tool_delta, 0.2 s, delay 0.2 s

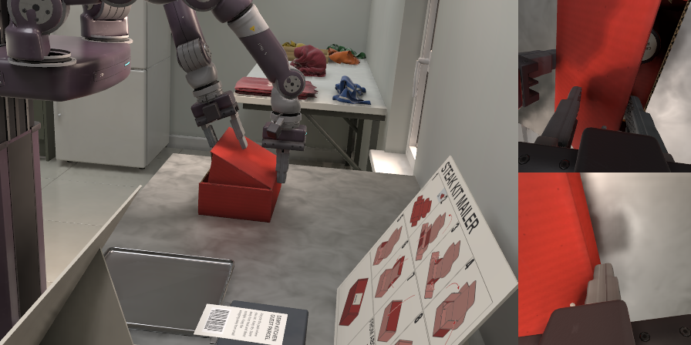R 81 456 1324, 1 100 0, 99 -1 -14, 0. L -41 400 1349, 41 91 -5, -90 41 12, 54. Base. Camera 526, 2 32 95, 100 -6 0

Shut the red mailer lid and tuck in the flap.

R500499500501500500501 L500505508498500500496 B500500500
